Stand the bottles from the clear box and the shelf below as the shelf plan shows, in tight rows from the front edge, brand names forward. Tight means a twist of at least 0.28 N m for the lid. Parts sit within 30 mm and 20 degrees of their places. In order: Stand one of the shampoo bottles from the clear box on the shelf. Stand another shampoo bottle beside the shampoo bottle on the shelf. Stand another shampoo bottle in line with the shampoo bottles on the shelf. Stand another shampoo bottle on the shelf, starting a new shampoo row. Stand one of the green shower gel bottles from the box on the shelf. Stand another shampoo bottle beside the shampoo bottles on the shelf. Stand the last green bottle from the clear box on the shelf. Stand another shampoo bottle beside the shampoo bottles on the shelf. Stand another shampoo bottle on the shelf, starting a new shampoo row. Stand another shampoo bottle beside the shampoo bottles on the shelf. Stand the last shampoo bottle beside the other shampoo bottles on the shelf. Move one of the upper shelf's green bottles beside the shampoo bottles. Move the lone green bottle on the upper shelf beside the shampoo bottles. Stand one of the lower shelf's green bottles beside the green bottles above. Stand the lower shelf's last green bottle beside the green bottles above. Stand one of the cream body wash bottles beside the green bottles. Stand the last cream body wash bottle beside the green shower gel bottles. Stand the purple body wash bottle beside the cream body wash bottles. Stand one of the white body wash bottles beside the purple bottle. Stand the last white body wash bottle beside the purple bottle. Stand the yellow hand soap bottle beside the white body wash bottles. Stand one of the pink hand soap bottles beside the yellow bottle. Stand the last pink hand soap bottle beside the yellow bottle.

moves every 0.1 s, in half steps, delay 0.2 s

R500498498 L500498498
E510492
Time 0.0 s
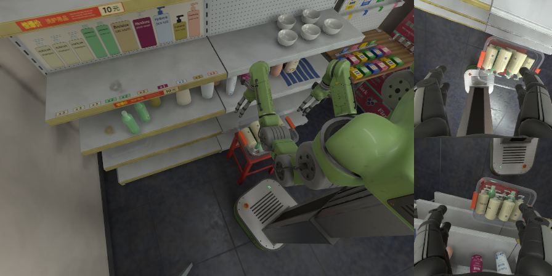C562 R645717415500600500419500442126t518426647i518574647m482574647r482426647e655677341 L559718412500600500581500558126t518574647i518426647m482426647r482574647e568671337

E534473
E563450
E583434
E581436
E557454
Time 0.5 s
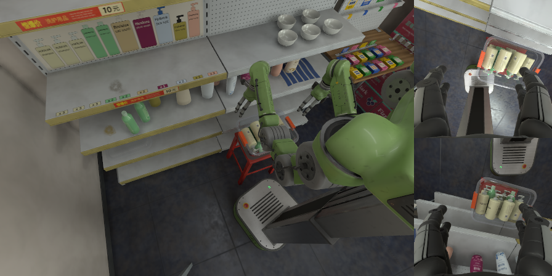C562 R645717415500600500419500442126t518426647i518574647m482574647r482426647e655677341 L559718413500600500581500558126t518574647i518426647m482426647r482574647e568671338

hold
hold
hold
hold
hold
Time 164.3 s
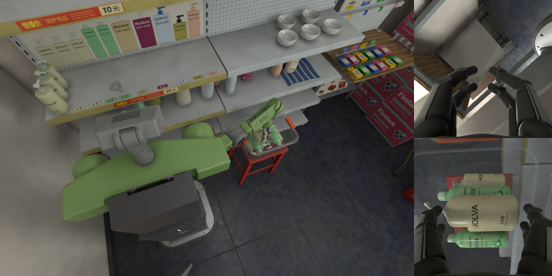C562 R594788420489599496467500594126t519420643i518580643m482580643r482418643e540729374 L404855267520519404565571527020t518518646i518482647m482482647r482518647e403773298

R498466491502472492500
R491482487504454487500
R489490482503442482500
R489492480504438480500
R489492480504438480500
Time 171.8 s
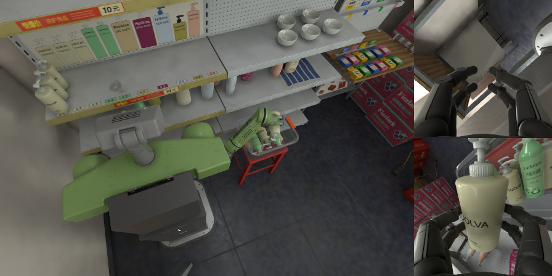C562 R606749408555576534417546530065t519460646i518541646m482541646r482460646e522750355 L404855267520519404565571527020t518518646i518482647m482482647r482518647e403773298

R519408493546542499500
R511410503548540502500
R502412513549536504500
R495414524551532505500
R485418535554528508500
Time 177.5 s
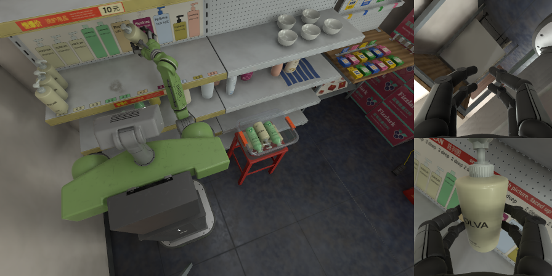C562 R413655466434500575565450557065t519459646i518540646m482540646r482460646e472719380 L404855267520519404565571527020t518518646i518482647m482482647r482518647e403773298

R388492427483472522500
R389498425482472520500
R391500424480474517500
R393506426480476517500
R392516428477478514500
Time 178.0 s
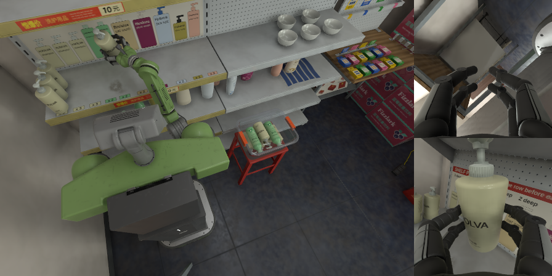C562 R383654448418496557556472578065t518459646i518540646m482541646r482460646e462718376 L404855267520519404565571527020t518518646i518482647m482482647r482518647e403773298

R392530436474484509500
R393546447475492505500
R398566465475500499500
R410584488478508489500
R425590505482516484500
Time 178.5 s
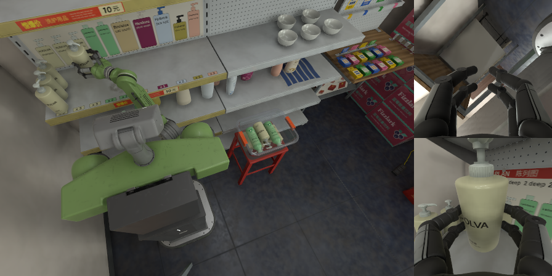C562 R353662432411499546546495589065t518459646i518540646m482541646r482460646e450718369 L404855267520519404565571527020t518518646i518482647m482482647r482518647e403773298

R447588516488518484500
R470564518493516488500
R492532512496510493500
R503504503
hold
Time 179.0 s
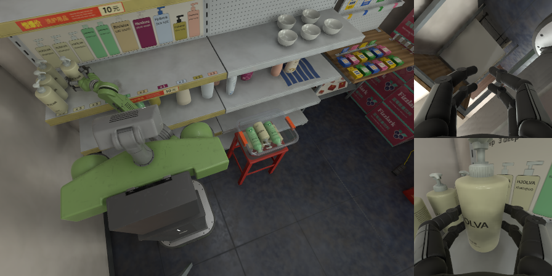C562 R337684434419516556557500582065t518459646i518540646m482541646r482460646e443717367 L404855267520519404565571527020t518518646i518482647m482482647r482518647e403773297

hold
hold
hold
R506496502
R510496503
hold
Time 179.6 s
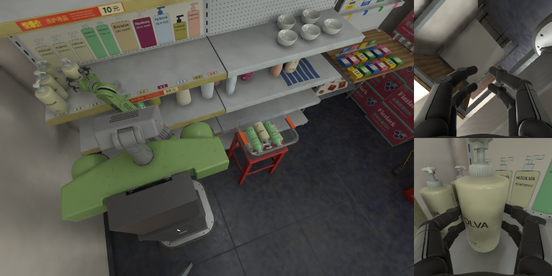C562 R337684435419517556557500582065t518459646i518540646m482541646r482460646e443717367 L404855267520519404565571527020t518518646i518482647m482482647r482518647e403773298

hold
hold
R490502505
R476506516
R466510523
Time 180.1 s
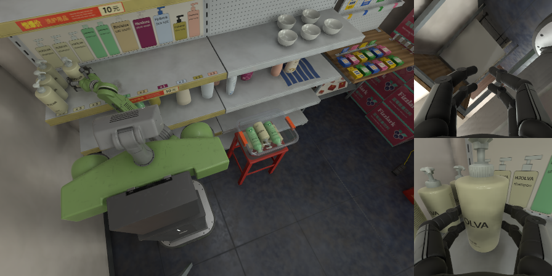C562 R337685436419517556557500582065t518459646i518540646m482541646r482460646e443717367 L404855267520519404565571527020t518518646i518482647m482482647r482518647e403773298

R460512528502498501500
R458514529
R458512527500498500500
R464508523
R470506518
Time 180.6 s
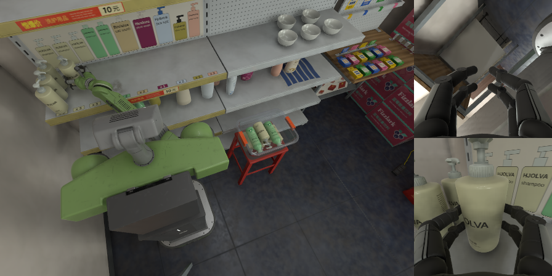C562 R326689443419517556556500583065t518459646i518540646m482541646r482460646e436712372 L404855267520519404565571527020t518518646i518482647m482482647r482518647e403773297

R479504515
R484504510
R494504505
R500506500
R505502497
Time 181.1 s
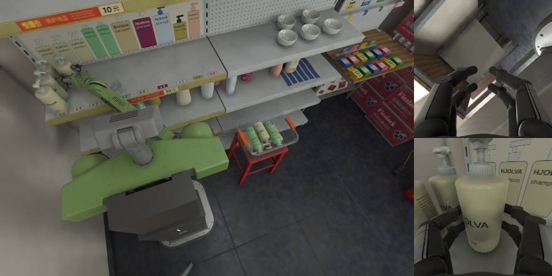C562 R320691447419517555556500583065t518459646i518540646m482541646r482460646e432708375 L404855267520519404565571527020t518518646i518482647m482482647r482518647e403773297

hold
hold
R502500499
R502496499
hold
hold
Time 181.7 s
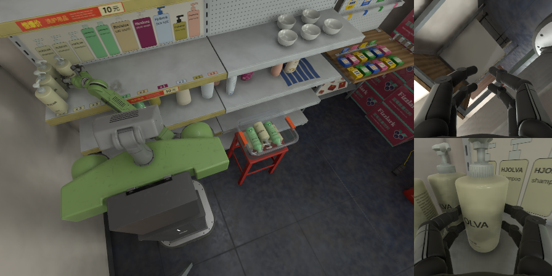C562 R320692447418517555556500583065t519459646i518540646m482541646r482460646e432709375 L404855267520519404565571527020t518518646i518482647m482482647r482518647e403773297

hold
R505498497t500521497i500469493m500469493r500531493
Rt500509499i500486498m500486498r500513498
Rt500499500i500500501m500500501r500500501
Rt500499500i500501500m500501500r500499500
Rt500499500i500502500m500502500r500499500
Rt500499500i500502500m500502500r500499500
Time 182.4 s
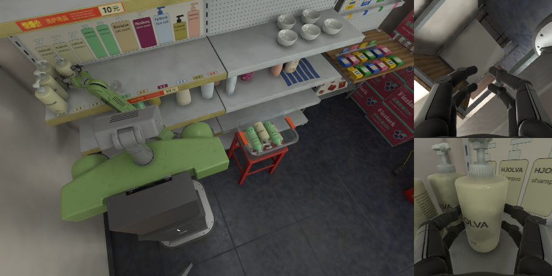C562 R320692447419517555556500583070t519457646i518543647m482543646r482457647e433709375 L404855267520519404565571527020t518518646i518482647m482482647r482518647e403773297

Rt500497500i500503500m500503500r500497500
Rt500497500
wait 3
R513498491
R529498481
R545498469
R557494463
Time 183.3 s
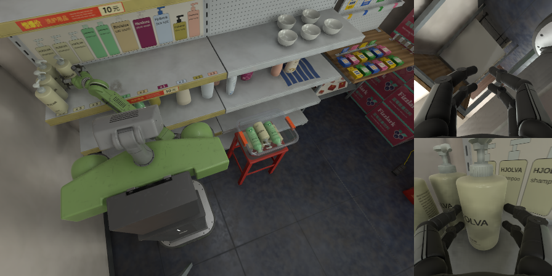C562 R322692446419517555556500583076t519454646i518546647m482546646r482455647e434711374 L404855267520519404565571527020t518518646i518482647m482482647r482518647e403773298

R572490455501500498500
R585488452503502497500
R597480483514506488500
R607470526526512474500
R613464555534516464500
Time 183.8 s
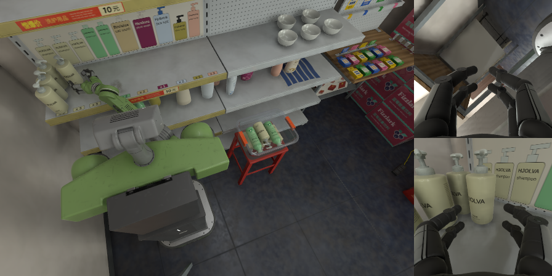C562 R341690436420517558558494582076t519454646i518546647m482546646r482454647e446721367 L404855267520519404565571527020t518518646i518482647m482482647r482518647e403773298

R615462563535516460500
R618462560534516456500
R622460553534516456500
R625462544533516453500
R628462538531516453500
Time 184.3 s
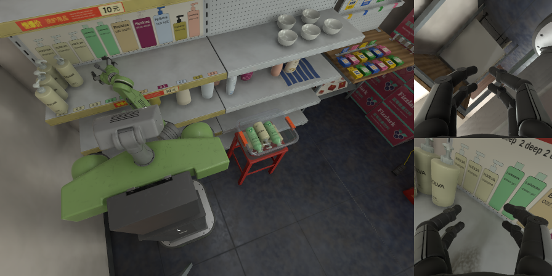C562 R371681451436523573557451566076t519454646i518546647m482546646r482454647e455719369 L404855267520519404565571527020t518518646i518482647m482482647r482518647e403773298

R631464531529514450500
R631466522528514448500
R633470517527512445500
R633474510525510443500
R632480504524508440500
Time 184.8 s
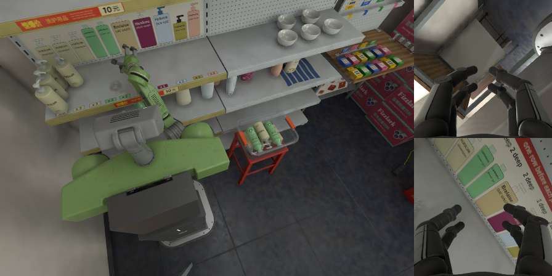C562 R405672459456526586533415542076t519454646i518546647m482546646r482454647e464717370 L404855267520519404565571527020t518518646i518482647m482482647r482518647e403773298

R630484499520508439500
R628492497516506440500
R626498496514506439500
R625504495513504437500
R621510492511502436500
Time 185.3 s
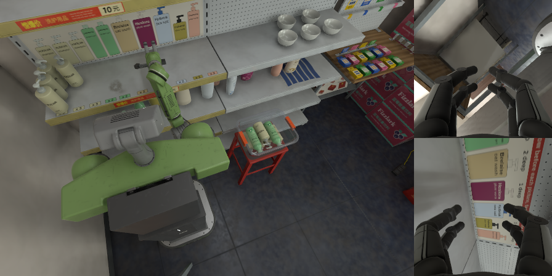C562 R439669459475528593485404525076t519454646i518546647m482546646r482454647e472721373 L404855267520519404565571527020t518518646i518482647m482482647r482518647e403773298

R619516492506502437500
R616520491504502439500
R579516492501502456500
R535508496
hold
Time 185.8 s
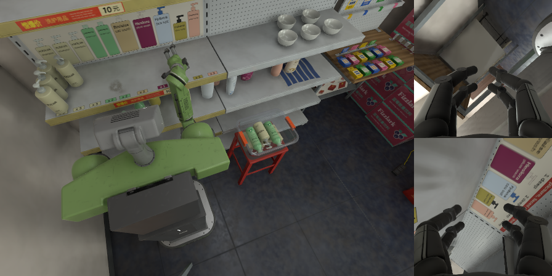C562 R467673457491531595440423520076t519454646i518546647m482546646r482454647e481726373 L404855267520519404565571527020t518518646i518482647m482482647r482518647e403773298

R498498499500502500500
hold
hold
hold
hold
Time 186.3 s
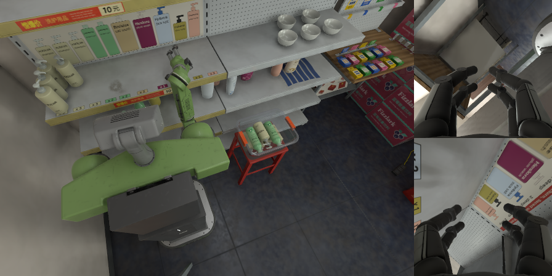C562 R468673458492532595439424520076t519454646i518546647m482546646r482454647e481726373 L404855267520519404565571527020t518518646i518482647m482482647r482518647e403773298

hold
R499500498
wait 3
R548512493499500475500t500505500i500496500m500495500r500505500
R597528489496500451500i500495500
R621538486491500439500t500505500m500495500r500505500
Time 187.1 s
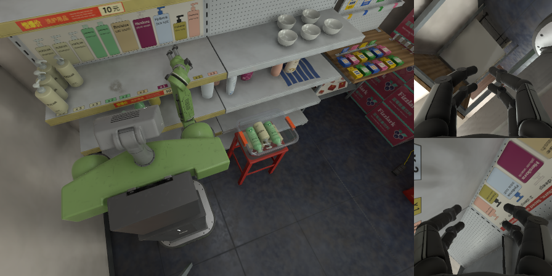C562 R471674457494532594434428520074t519455646i518545647m482545646r482455647e482727373 L404855267520519404565571527020t518518646i518482647m482482647r482518647e403773298

R622540484489500438500t500501500i500499500m500499500r500501500
R620544482485500439500t500507499i500490499m500489499r500510499
R621550478480502442500t500502500i500498500m500498500r500502500
R620554475477502445500t500507500i500490499m500490499r500510499
R617556472475500451500t500499500i500502500m500503500r500497500
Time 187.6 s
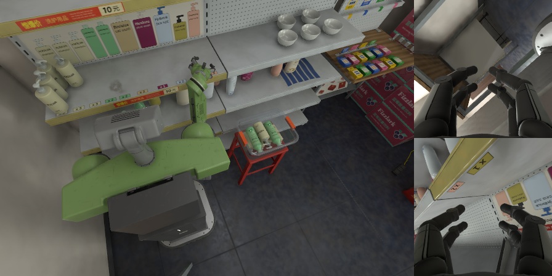C562 R503686453513541590406475525058t519463646i518537646m482536646r482464646e494732369 L404855267520519404565571527020t518518646i518482647m482482647r482518647e403773298

R614556467472498454500t500498500
R613560463469498457500m500505501
R610564460467498463500
R606568459464498466500
R601570455462496472500
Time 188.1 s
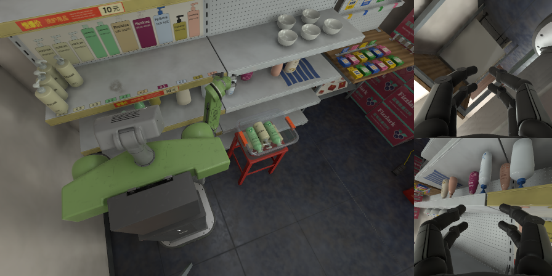C562 R534702444530554579405520523061t519461646i518538646m482539647r482462646e503738364 L404855267520519404565571527020t518518646i518482647m482482647r482518647e403773298

R598572450463496478500
R595578447463494483500
R589582445464494487500
R583586445465492492500
R577588444466492496500
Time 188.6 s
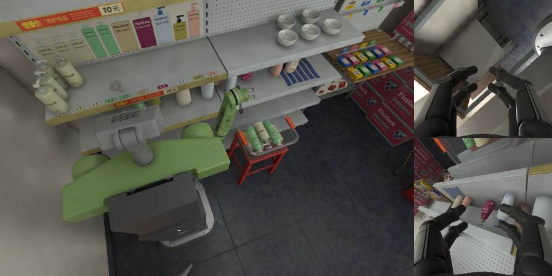C562 R560723431538570560410543507061t519461646i518538646m482539647r482461646e509742358 L404855267520519404565571527020t518518646i518482647m482482647r482518647e403773298

R571594444466492502500
R565602444467490507500
R556606444469490512500
R550610446471490514500
R540614451472490517500
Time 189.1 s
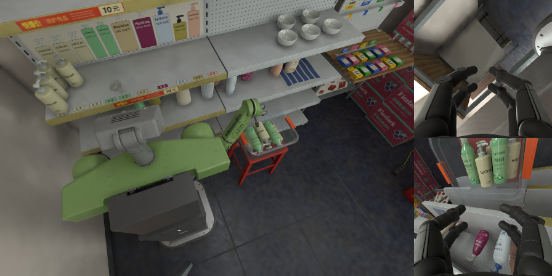C562 R578749416530587540409538485061t519461646i518538646m482539647r482461646e514746354 L404855267520519404565571527020t518518646i518482647m482482647r482518647e403773298

R532616455475490520500
R520606462480492519500
R512584472485494514500
R505546485491498508500
R500516494
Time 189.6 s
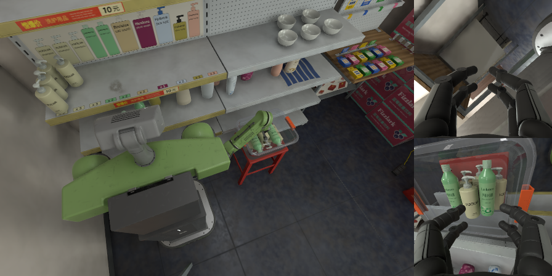C562 R585777405512597523406519472061t519461646i518538646m482539647r482461646e518750353 L404855267520519404565571527020t518518646i518482647m482482647r482518647e403773298

hold
hold
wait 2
R498498501
hold
hold
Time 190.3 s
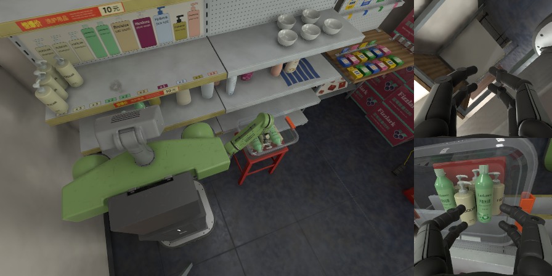C562 R585780404511597522406517471061t519461646i518538646m482539647r482461646e518751353 L404855267520519404565571527020t518518646i518482647m482482647r482518647e403773298

hold
R497520511498500499500t500501500r500501500
R493546523
R492568533499500498500
R494578534499500498500
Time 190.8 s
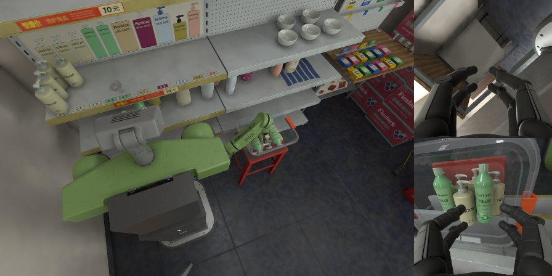C562 R585784406511597521406517471060t519462646i518538646m482539647r482462646e518752354 L404855267520519404565571527020t518518646i518482647m482482647r482518647e403773298

R498576529
R500568521
R502554513
R504540507
R503526505
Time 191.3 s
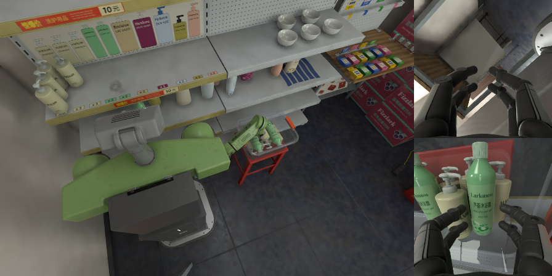C562 R584803413512597520406517471060t519462646i518538646m482539647r482462646e517759356 L404855267520519404565571527020t518518646i518482647m482482647r482518647e403773298

R501520502
R499510502
hold
hold
hold
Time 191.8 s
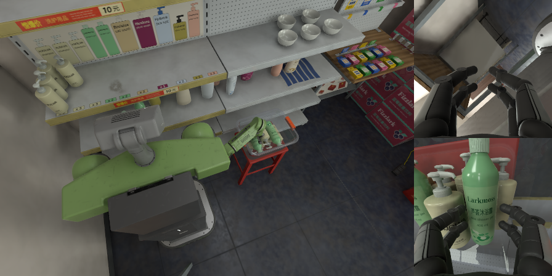C562 R585808414512597520406517471060t519462646i518538646m482539647r482462646e517760356 L404855267520519404565571527020t518518646i518482647m482482647r482518647e403773298

Rt500494500i500506500m500505499r500494500
Rm500505499
Rm500504500
hold
R501498498
R502498499
R504498501t500497500
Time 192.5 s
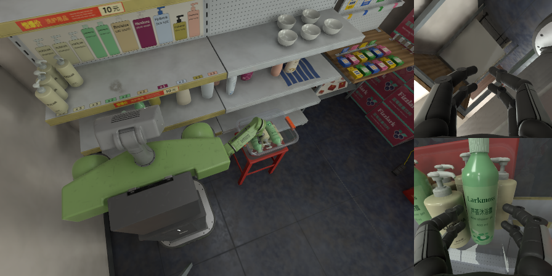C562 R585807414512597520406518471070t519458646i518544646m482544647r482456646e517760356 L404855267520519404565571527020t518518646i518482647m482482647r482518647e403773298

R506498502t500497501
R506498502t500496501
R506498500t500494501
R504502501
R502508501t500491500
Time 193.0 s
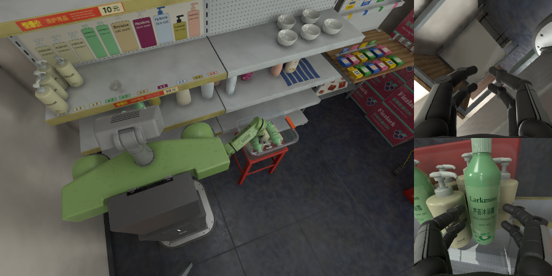C562 R586807414512597520406518471067t519461646i518544646m482544647r482456646e518760356 L404855267520519404565571527020t518518646i518482647m482482647r482518647e403773298

R500512500500500500500
R498516501t500489501
R498518501t500489501r500499501
R499518502t499488501
R501520502t499488500
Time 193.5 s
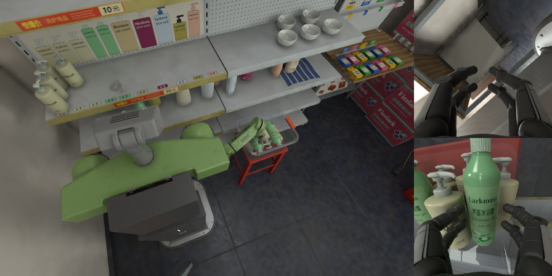C562 R585808414513597520406519472068t519460647i518544646m482544647r482457646e517761356 L404855267520519404565571527020t518518646i518482647m482482647r482518647e403773298

R503520505t499489500
R501516502t500494500i500497500m500498500r500502500
R499512502t501508500i500487499m500487499r500512499
R499510502t501518498i500476496m500477496r500523496
R498508501t500522497i500474495m500474495r500525495
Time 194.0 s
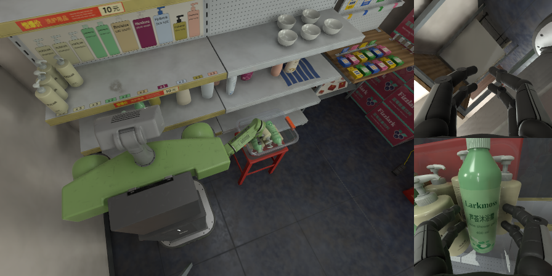C562 R586813415512597520406518472071t518453647i518540646m482540646r482460647e517761356 L404855267520519404565571527020t518518646i518482647m482482647r482518647e403773298

Rt500497500i500509501m500509501r500493500
Rt500493500i500513501m500514501r500491500
Rt500492500i500514501m500515501r500490500
Rt500496500m500506500r500491500
Rt500501500i500503501m500499500r500497501
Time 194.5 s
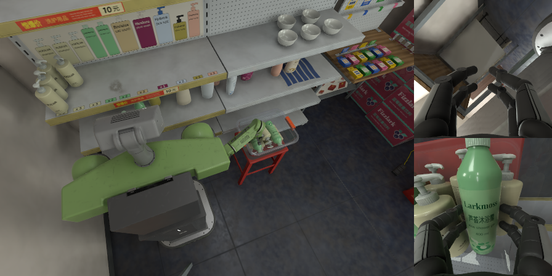C562 R586813415513597520406518471068t519456646i518540646m482544647r482459646e517762356 L404855267520519404565571527020t518518646i518482647m482482647r482518647e403773298

R500506500t500505500i500496500m500496499r500504500
Rt500505500i500495500m500495500 L500500500
Rt500505500m500495500r500499500
Rt500499500i500495500m500495500
Rt500499500m500495500
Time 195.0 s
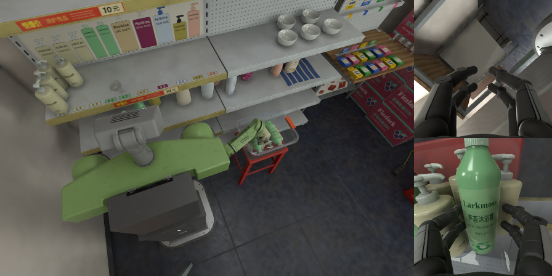C562 R586813415512597520406518471068t519459647i518543646m482541647r482460647e517761356 L404855267520519404565571527020t518518646i518482647m482482647r482518647e403773298

Ri500495500m500495500
Ri500495500m500495500r500499500
Rm500495500
Ri500495500m500495500
Rm500495500
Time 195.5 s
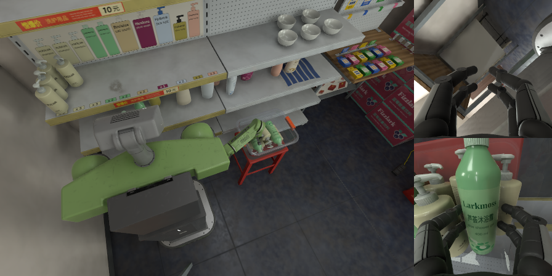C562 R586813415512597520406518472067t519458647i518541646m482534647r482460647e517761356 L404855267520519404565571527020t518518646i518482647m482482647r482518647e403773298

Ri500495501m500501500
Ri500500501m500501500
Rt500508499i500490499m500489498r500511499
Rt500518497i500475495m500475493r500525495
Rt500526494i500463489m500464487r500537489
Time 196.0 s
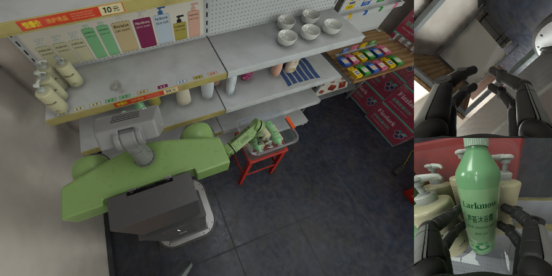C562 R586813415512597520406518471065t519459646i518540646m482533647r482460647e517761356 L404855267520519404565571527020t518518646i518482647m482482647r482518647e403773298

Ri500470491m500463486r500536489
Rr500535490
Rr500534490
hold
hold
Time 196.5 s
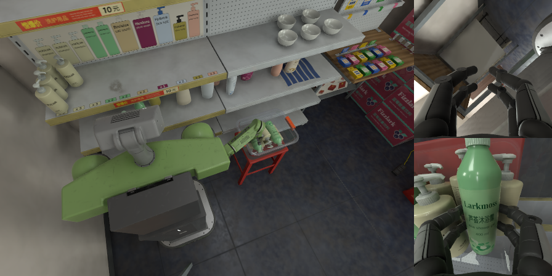C562 R586813415513597521406518471054t519462646i518532646m482531646r482463646e517762356 L404855267520519404565571527020t518518646i518482647m482482647r482518647e403773298

R498490499
R497474497
R497448497
R497422495
R497396495
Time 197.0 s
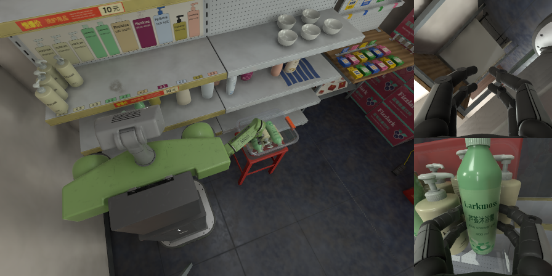C562 R585809415512597520406518471054t519463646i518532646m482531646r482463646e517760356 L404855267520519404565571527020t518518646i518482647m482482647r482518647e403773298

R499382496498500501500
R499378498
R499384498499504502500
R500402492500516506500
R503420484498532512500
